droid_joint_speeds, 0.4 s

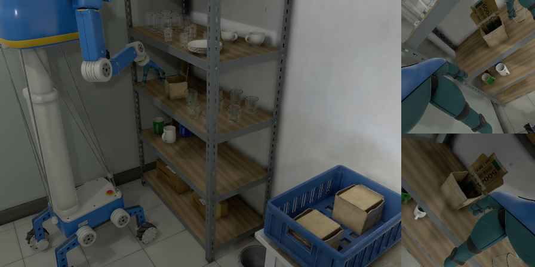R joints -10 12 -29 111 -13 -64 31, 427 -111 138, 0 0 -100, 100 0 0, 96, tips 15 -12 123, 21 106 124, 4 106 125. L joints -44 12 -28 143 -17 -63 18, 267 149 224, 0 0 -100, -100 0 0, 96, tips 15 12 123, 21 -106 124, 4 -106 125. Torso joints 862. Base. Camera -618 -1598 771, 61 65 -46, 73 -68 0

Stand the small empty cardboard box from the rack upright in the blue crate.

[0.00, 0.00, 0.00, -0.03, 0.00, 0.03, 0.00, 0.00, 0.000, 0.000, 0.000, 0.000, 0.000, 0.000, 0.000, 0.000, 0.000, 0.00, 0.00, -0.01, -0.02, -0.01, 0.02, 0.01, 0.00, 0.000, 0.000, 0.000, 0.000, 0.000, 0.000, 0.000, 0.000, 0.000, -0.090, 0.000, 0.000, 0.000]
